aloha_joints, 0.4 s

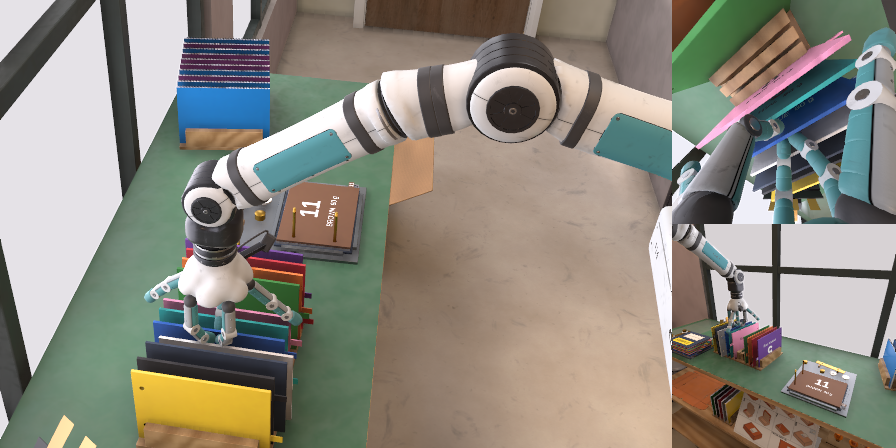R joints -3 67 58 0 54 -90, 756 36 152, 0 0 -100, -4 100 0, 11, tips 0 -13 146, 111 -36 131, 8 11 146, -8 11 146, -113 -37 129. Torso joints 841. Base. Camera 462 920 1076, 11 -78 -61, -98 -19 6
[-0.050, 1.176, 1.011, 0.000, 0.947, -1.564, 0.07, 0.000, -0.013, 0.146, 0.111, -0.036, 0.131, 0.008, 0.011, 0.146, -0.008, 0.011, 0.146, -0.113, -0.037, 0.129, 0.841, 0.000, 0.000, 0.000]

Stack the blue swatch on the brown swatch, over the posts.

[-0.050, 1.179, 1.012, 0.000, 0.945, -1.564, 0.02, 0.000, -0.009, 0.146, 0.113, -0.036, 0.129, 0.005, 0.008, 0.146, -0.005, 0.008, 0.146, -0.112, -0.037, 0.129, 0.841, 0.000, 0.000, 0.000]
